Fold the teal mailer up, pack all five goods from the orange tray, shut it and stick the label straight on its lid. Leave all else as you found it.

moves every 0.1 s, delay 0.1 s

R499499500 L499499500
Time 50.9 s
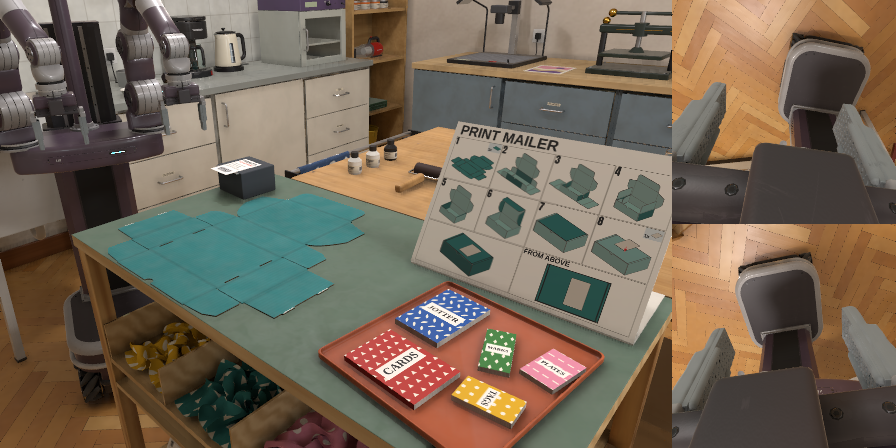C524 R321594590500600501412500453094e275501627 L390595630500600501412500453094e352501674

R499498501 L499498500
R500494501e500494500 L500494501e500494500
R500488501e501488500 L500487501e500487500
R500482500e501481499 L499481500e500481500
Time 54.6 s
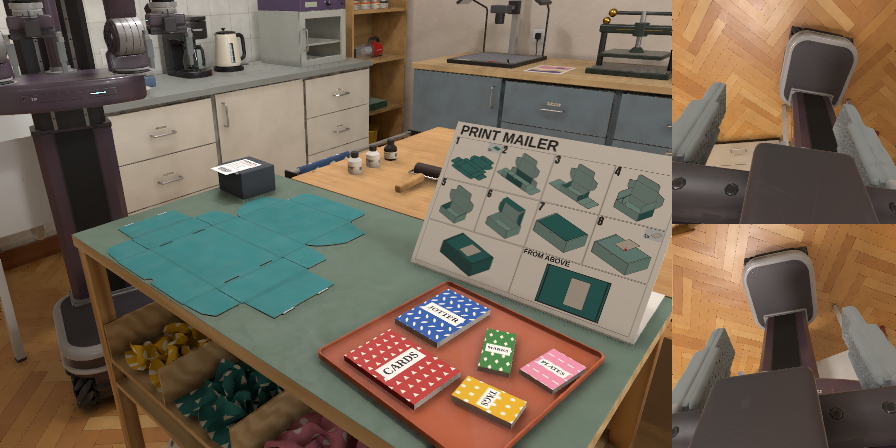C524 R320548583499600501415500447094e271455617 L386549628500600501415500447094e345454669

B513469529
B515465532
B516462534
B518459538
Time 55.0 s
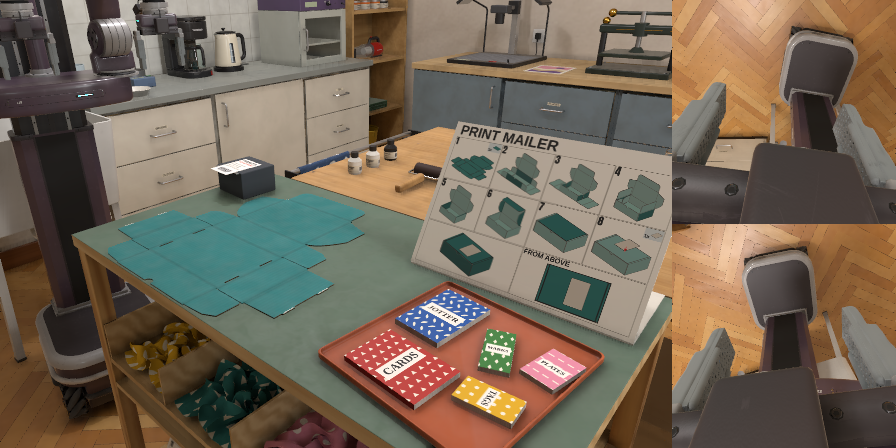C524 R318547574499600501420500440094e267455603 L380549624500600500420500439094e336454661

B519457540
B520453543
R500500499 B521450546
B523448549
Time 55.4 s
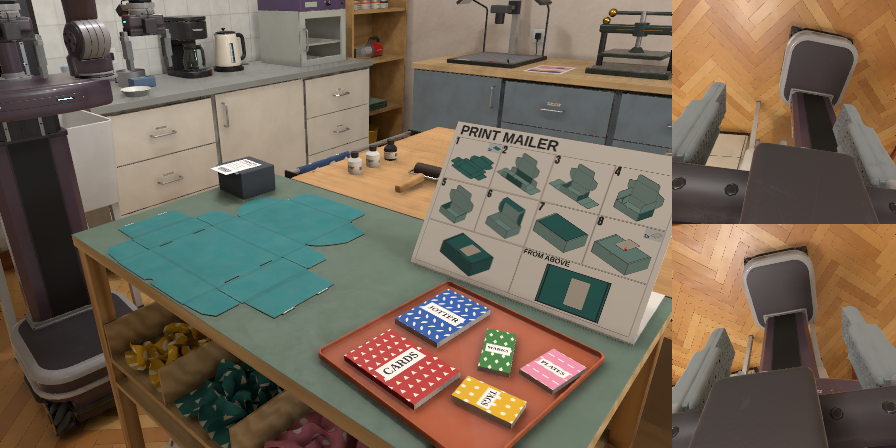C524 R318548562499600501427500432094e264455588 L374549619500600500427500431094e327454653

B525445551
B526443553
B526441555
B527439557
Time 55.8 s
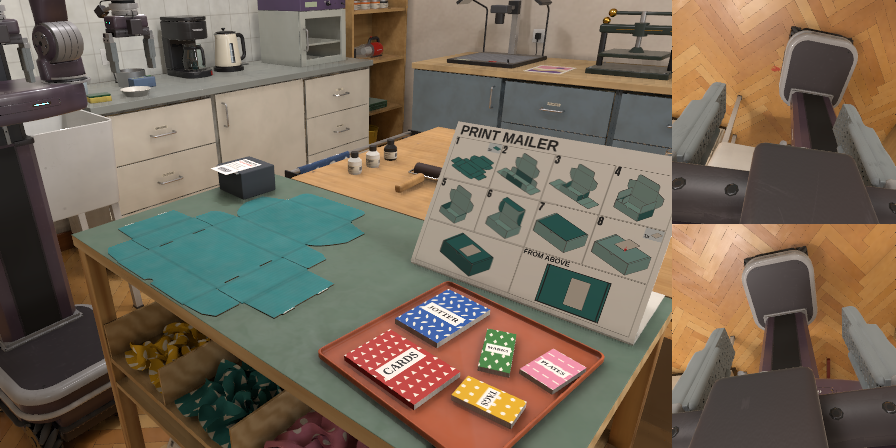C524 R319548544499600501440500420094e262455558 L365549609500600500440500420094e312454633

B529436559
B530435560
B530434561
B531431563
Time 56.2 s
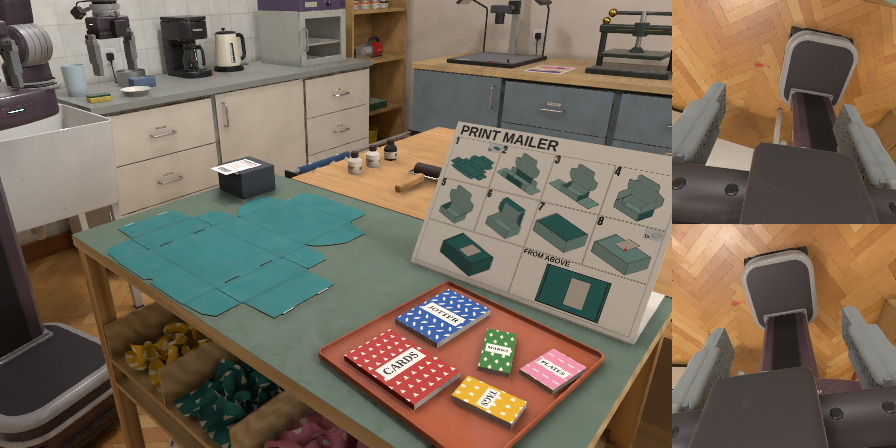C524 R324548526499600500455500411094e265455529 L357549598500600500455500411094e301454612

B531431564
B532431565
B532430566
B533429566
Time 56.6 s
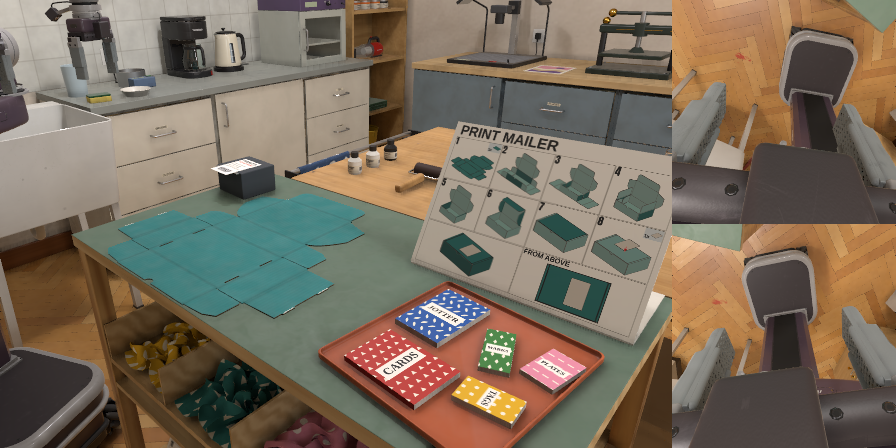C524 R332548507499600500472500404094e274455500 L352549585500600500473500404094e294454588

B533428566
B533427567
B533428568
B534428567
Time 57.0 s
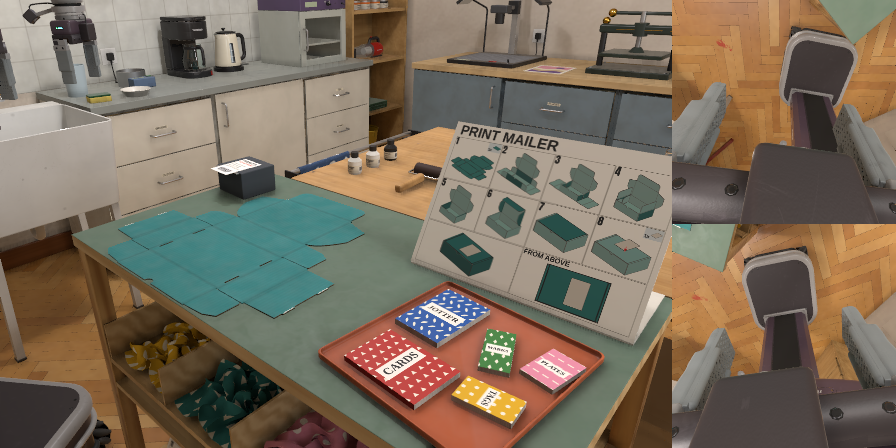C524 R345548490499600500491500400094e289455472 L349548570499600500492500400094e291454562

B533428567
B533429566
B532430565
B532431564
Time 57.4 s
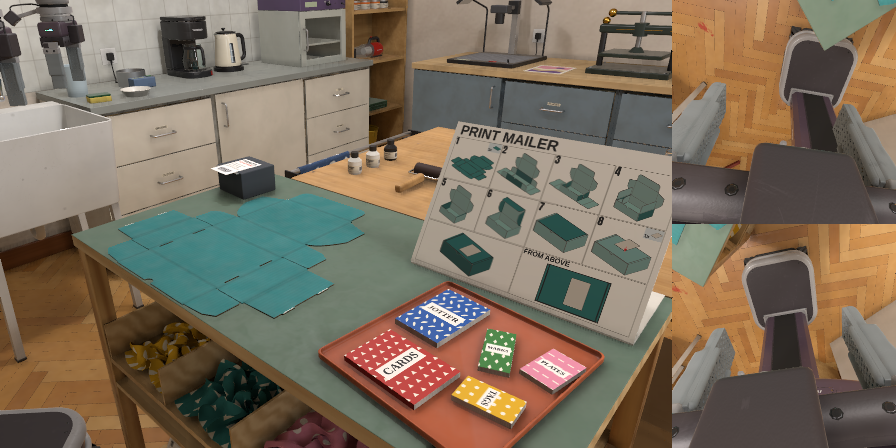C524 R360548476499600500511500401094e309455447 L349548555499600500511500401094e294454536

B531432564
B530433562
B530434561
B529437559
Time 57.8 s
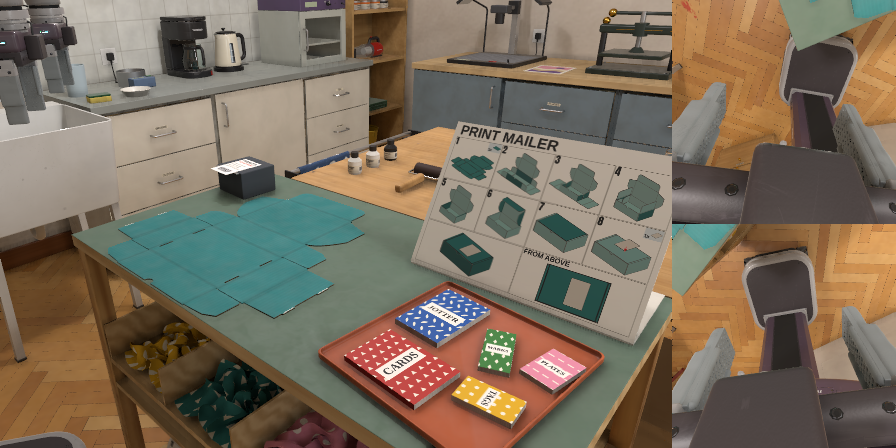C524 R375548467499600500526500404094e326455432 L351549543499600500527500404094e299454518

B528438558
B527440556
B526442554
B524445551
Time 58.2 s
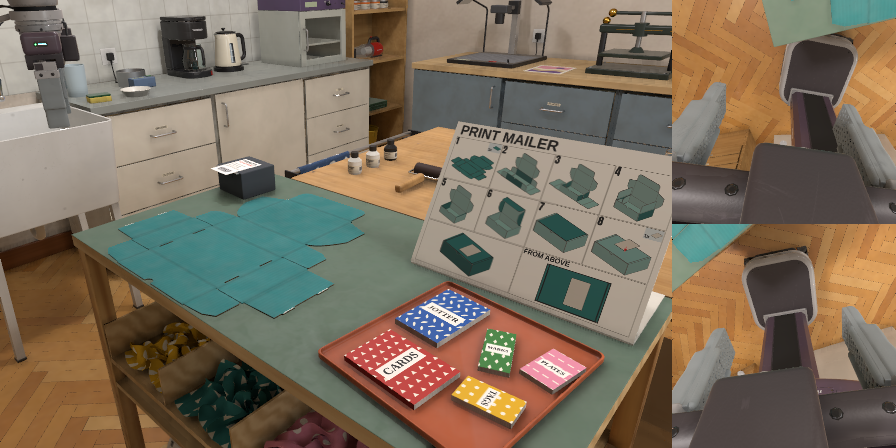C524 R391548460499600500542500409094e349455418 L355549531499600500543500410094e308454498

B523447549
B522450546
B521453543
B520455541
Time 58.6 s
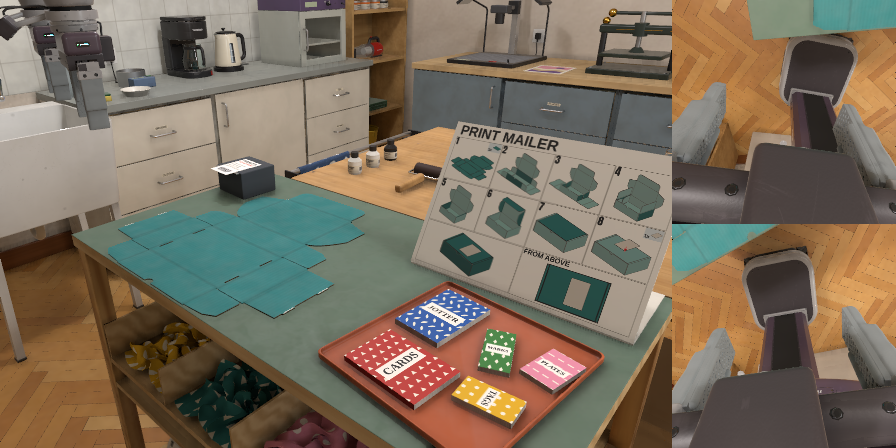C524 R406548456499600499554500416094e371455408 L360549522499600500555500416094e318454482

B518459538
B516461536
B515465532
B514468529
